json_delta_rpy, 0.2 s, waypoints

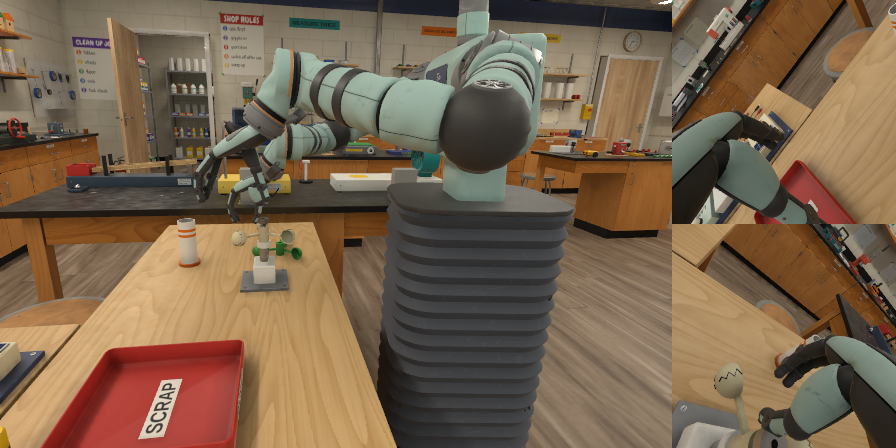R 509 71 159, 0 -1 -100, 97 -26 0, 32, tips 12 21 103, 20 66 105, 6 66 105. L 471 315 268, 0 0 -100, -100 0 0, 81, tips 13 10 103, 18 -89 104, 3 -90 105. Base. Camera 313 925 402, -1 -96 -28, -100 0 2

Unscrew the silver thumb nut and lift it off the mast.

{"right": {"position": {"x": -19.3, "y": -4.3, "z": -0.9}, "rotation": {"roll": -0.1, "pitch": 0.0, "yaw": -5.0}, "grip": 0.50, "thumb": {"thumb_x": 3.1, "thumb_y": -8.3, "thumb_z": 1.1}, "index": {"index_x": -0.5, "index_y": 0.0, "index_z": 0.5}, "middle": {"middle_x": 0.0, "middle_y": -0.7, "middle_z": 0.2}}, "left": {"position": {"x": -0.5, "y": -0.2, "z": 0.4}}, "base": {"forward": -0.2, "left": 0.1, "turn_left": 0.0}}
